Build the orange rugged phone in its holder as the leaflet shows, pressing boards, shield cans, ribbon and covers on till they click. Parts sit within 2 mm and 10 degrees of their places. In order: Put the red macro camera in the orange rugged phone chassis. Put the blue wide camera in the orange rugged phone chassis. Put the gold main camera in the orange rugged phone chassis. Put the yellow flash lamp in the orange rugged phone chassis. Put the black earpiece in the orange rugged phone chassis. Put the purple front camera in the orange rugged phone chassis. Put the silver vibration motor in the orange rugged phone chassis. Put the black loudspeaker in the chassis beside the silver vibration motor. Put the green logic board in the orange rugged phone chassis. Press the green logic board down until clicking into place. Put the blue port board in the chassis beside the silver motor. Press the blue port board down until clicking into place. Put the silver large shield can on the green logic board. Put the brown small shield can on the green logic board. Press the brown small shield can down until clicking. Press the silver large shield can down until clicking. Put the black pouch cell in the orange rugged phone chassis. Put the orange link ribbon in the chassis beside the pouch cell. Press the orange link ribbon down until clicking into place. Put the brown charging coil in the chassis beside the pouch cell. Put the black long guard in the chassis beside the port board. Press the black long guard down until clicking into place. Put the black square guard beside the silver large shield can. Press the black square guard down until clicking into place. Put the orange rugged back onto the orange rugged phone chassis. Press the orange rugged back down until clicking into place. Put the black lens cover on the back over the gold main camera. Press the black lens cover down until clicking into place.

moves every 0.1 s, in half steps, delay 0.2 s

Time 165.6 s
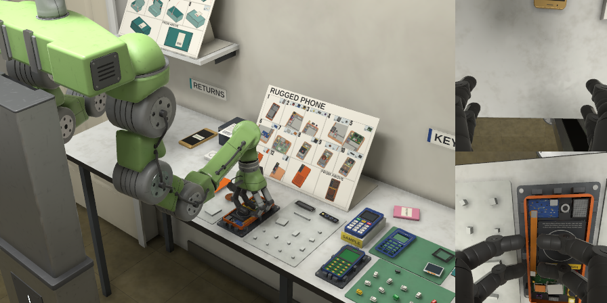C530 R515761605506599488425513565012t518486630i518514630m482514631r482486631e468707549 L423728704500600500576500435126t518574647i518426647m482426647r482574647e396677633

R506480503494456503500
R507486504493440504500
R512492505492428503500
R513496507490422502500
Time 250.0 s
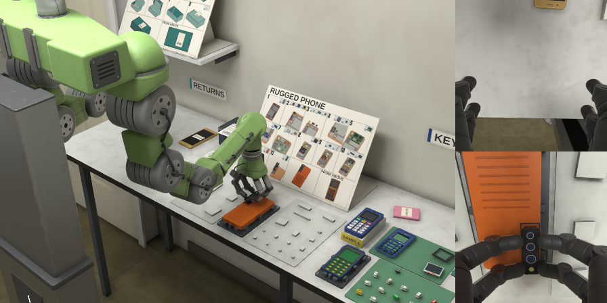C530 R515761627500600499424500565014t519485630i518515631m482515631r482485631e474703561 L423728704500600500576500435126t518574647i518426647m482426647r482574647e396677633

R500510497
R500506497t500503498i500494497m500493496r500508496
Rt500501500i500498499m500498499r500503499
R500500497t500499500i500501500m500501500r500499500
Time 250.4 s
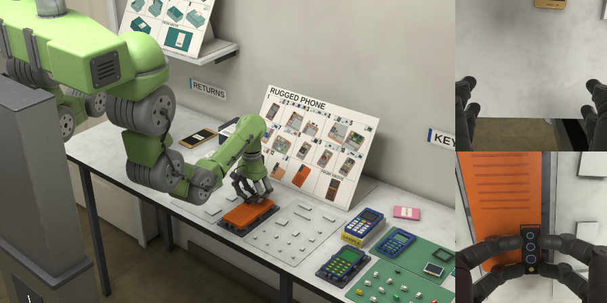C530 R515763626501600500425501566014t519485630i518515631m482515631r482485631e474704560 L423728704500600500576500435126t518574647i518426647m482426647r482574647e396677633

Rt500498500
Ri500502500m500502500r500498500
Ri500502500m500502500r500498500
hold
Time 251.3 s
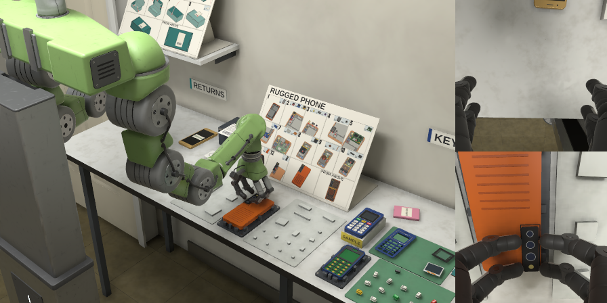C530 R515762626501600500425500566018t519483631i518517631m482517631r482483631e474704560 L423728704500600500576500435126t518574647i518426647m482426647r482574647e396677633

Rt500500501i500500501m500500501r500500501
Rt500501499i500498499m500497499r500503499
Rt500500501i500501500m500501500r500499500
Rm500501500r500499500
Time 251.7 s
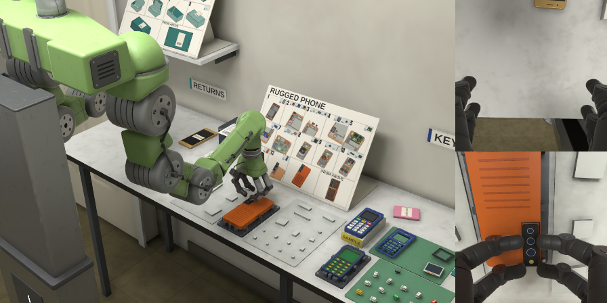C530 R515760626501600500425501566012t519486630i518513630m482513630r482487630e474703560 L423728704500600500576500435126t518574647i518426647m482426647r482574647e396677633

Ri500501501
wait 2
R500494497
R500490497t500504499i500497500m500498500r500502500
R500496497t500506499i500495500m500495500r500504500
R500508497t500505500i500495500r500505501
R500514497500498500500t500504500i500495500m500495500r500505500
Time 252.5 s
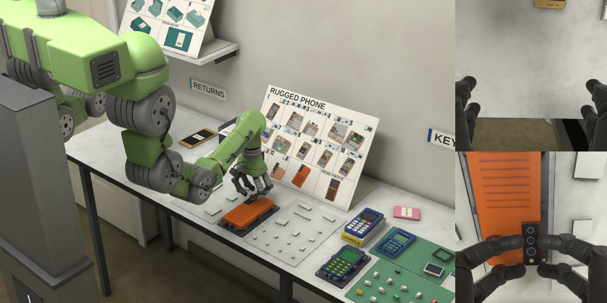C530 R515759626501600500425501566012t519486631i518514631m482514630r482486630e474703560 L423728704500600500576500435126t518574647i518426647m482426647r482574647e396677633

R501514499t500503500i500495500m500495500r500505500
R500514500501498501500t500503500i500495500m500495500r500505500
R499512499t500501500i500498500m500498500r500502500
R500510497t500502499i500496498m500497498r500504498
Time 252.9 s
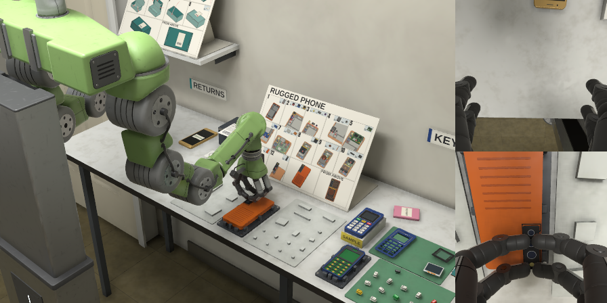C530 R515761626501600500424501565000t519492631i518508631m482508630r482492631e474704560 L423728704500600500576500435126t518574647i518426647m482426647r482574647e396677633

R500510497m500496498
R500516497t500504497i500493496m500494496r500506496
R498522496t500505497i500491495m500492495r500509495
R498530496r500508496
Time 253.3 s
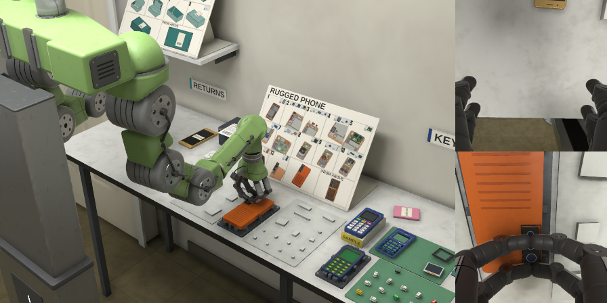C530 R515763626500600501424500565000t519493630i518506630m482506630r482494630e474704560 L423728704500600500576500435126t518574647i518426647m482426647r482574647e396677633

R498536496
Ri500492497
hold
R500522494t500501501i500496500m500496499r500504499
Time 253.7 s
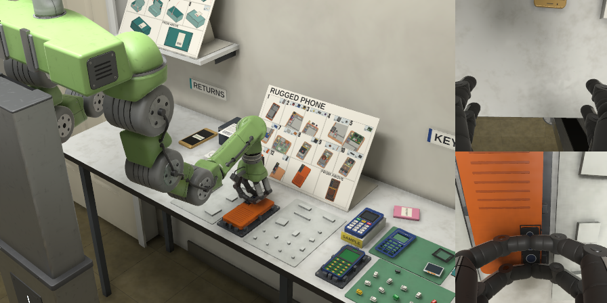C530 R515764627501600502424500565000t519494628i518505628m482506629r482494629e475704561 L423728704500600500576500435126t518574647i518426647m482426647r482574647e396677633

R500506494t500496502i500504502m500503501r500498501
R500490494t500492502i500508502m500508502r500493502
R498478496t500492502i500509502m500508502r500492502
R498478496m500506501
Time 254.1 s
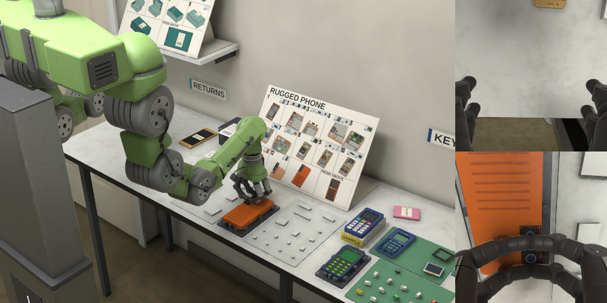C530 R515764627500600501424500565000t519493628i518506628m482506629r482493629e475704561 L423728704500600500576500435126t518574647i518426647m482426647r482574647e396677633

hold
hold
hold
hold
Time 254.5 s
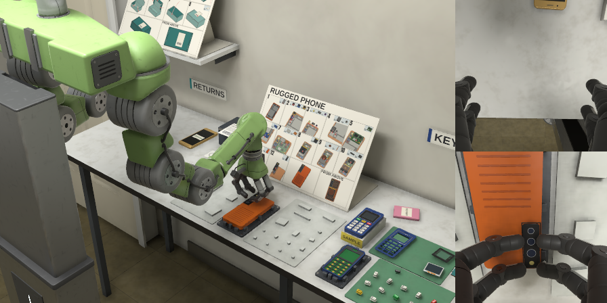C530 R515761626500600500424500565013t519486630i518514630m482514630r482486631e474704560 L423728704500600500576500435126t518574647i518426647m482426647r482574647e396677633

hold
R500498497
R498496496t500498500i500502500m500503500r500498500
R498490493t500492500i500508500m500508500r500492500
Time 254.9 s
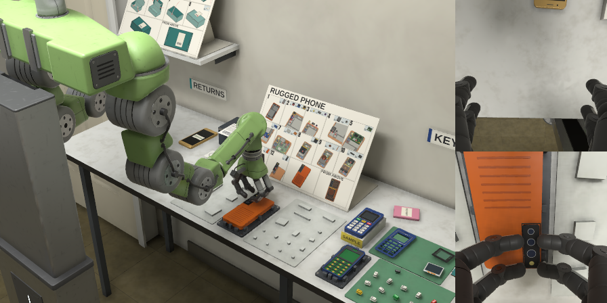C530 R515761626500600500424500565013t519485630i518514630m482514630r482486631e474704560 L423728704500600500576500435126t518574647i518426647m482426647r482574647e396677633

R495484490499500501500t500487500i500513500m500513500r500487500
R494486483t500484502i500517502m500517502r500483502
R492492476499500501500t500485507i500518509m500518509r500482509
R490488469497500503500t500489509i500513509m500513509
